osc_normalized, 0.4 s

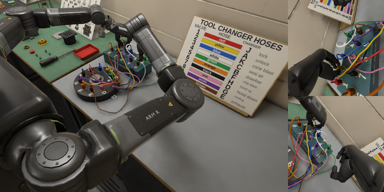R 554 34 161, 0 -1 -100, 95 32 -1, 14, tips 17 26 107, 17 68 108, 6 44 75, -10 40 66, -21 39 59. L 641 245 109, 25 15 -96, -69 72 -7, 7, tips 15 -32 124, 24 -56 126, 6 -53 126, -10 -43 56, -22 -42 51. Base. Camera 17 -406 645, 53 43 -73, 64 -77 0

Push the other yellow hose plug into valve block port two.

[0.000, 0.000, 0.000, 0.000, 0.000, 0.000, 0.70, 0.000, 0.000, 0.000, 0.000, 0.000, 0.000, 0.000, 0.000, 0.000, 0.000, 0.000, 0.000, 0.000, 0.000, 0.000, 0.005, -0.003, -0.022, 0.000, 0.000, 0.000, 1.00, 0.000, -0.019, -0.006, -0.005, 0.013, -0.006, -0.001, 0.009, -0.006, 0.000, 0.000, 0.000, 0.000, 0.000, 0.000, 0.000, 0.000, 0.000]
